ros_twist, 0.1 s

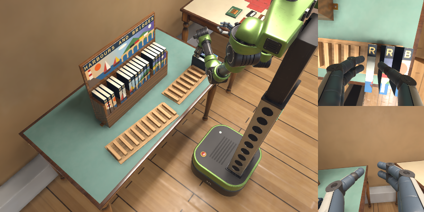R 498 -441 236, 100 0 0, 0 -100 0, 29, tips 0 -24 146, 12 23 147, -12 22 147. L 502 -183 147, 14 8 -99, 0 -100 -8, 29, tips 0 24 145, 12 -23 146, -12 -23 146. Base. Camera -188 1138 1480, 37 -46 -80, -78 -63 0

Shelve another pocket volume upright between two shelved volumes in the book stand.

right_twist: {linear: {x: 0.000, y: 0.000, z: 0.000}, angular: {x: 0.00, y: 0.00, z: 0.00}}
right_gripper: {position: 0.029}
right_thumb: {thumb_x: 0.000, thumb_y: 0.000, thumb_z: 0.000}
right_index: {index_x: 0.000, index_y: 0.000, index_z: 0.000}
right_middle: {middle_x: 0.000, middle_y: 0.000, middle_z: 0.000}
left_twist: {linear: {x: 0.013, y: 0.001, z: -0.091}, angular: {x: 0.01, y: 0.53, z: 0.04}}
left_gripper: {position: 0.030}
left_thumb: {thumb_x: 0.000, thumb_y: 0.000, thumb_z: 0.000}
left_index: {index_x: 0.000, index_y: 0.000, index_z: 0.000}
left_middle: {middle_x: 0.000, middle_y: 0.000, middle_z: 0.000}
cmd_vel: {linear: {x: 0.000, y: 0.000}, angular: {z: 0.00}}
